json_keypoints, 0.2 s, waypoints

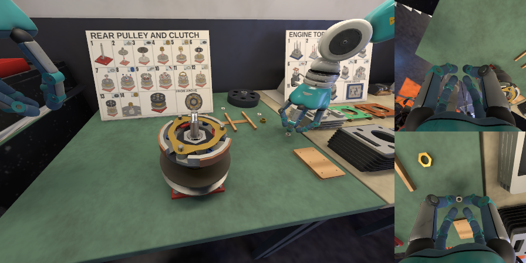R 433 -353 37, 0 0 -100, -86 -51 0, 22, tips 0 -20 122, 16 0 122, 0 16 122, -16 0 122. L 371 181 188, -1 -1 -100, 99 -13 0, 18, tips 0 15 123, 15 0 123, 0 -16 124, -15 0 123. Base. Head -9 38. Camera 162 -14 271, 78 -13 -62, -16 -99 0
{"right": {"points": [433.1, -352.9, 157.4, 451.7, -341.7, 37.5, 415.3, -363.4, 37.3], "thumb": [0.0, -19.6, 122.2], "index": [15.9, 0.0, 122.0], "middle": [0.0, 16.2, 122.1], "ring": [-16.1, 0.0, 122.1]}, "left": {"points": [371.7, 181.8, 307.8, 389.9, 178.4, 187.7, 352.2, 183.5, 187.9], "thumb": [0.0, 15.5, 123.3], "index": [15.1, 0.0, 123.0], "middle": [0.0, -16.0, 123.7], "ring": [-15.4, 0.0, 122.7]}, "base": [0.0, 0.0, 0.000], "head": [-0.163, 0.664]}

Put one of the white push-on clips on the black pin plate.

{"right": {"points": [433.0, -352.3, 157.7, 450.0, -342.2, 37.8, 417.1, -361.7, 37.6], "thumb": [0.0, -17.5, 122.2], "index": [15.7, 0.0, 122.2], "middle": [0.0, 16.1, 122.4], "ring": [-16.0, 0.0, 122.4]}, "left": {"points": [371.6, 181.8, 307.7, 389.8, 178.4, 187.6, 352.2, 183.5, 187.8], "thumb": [0.0, 14.8, 123.3], "index": [14.8, 0.0, 123.8], "middle": [0.0, -16.1, 123.7], "ring": [-15.8, 0.0, 122.4]}}
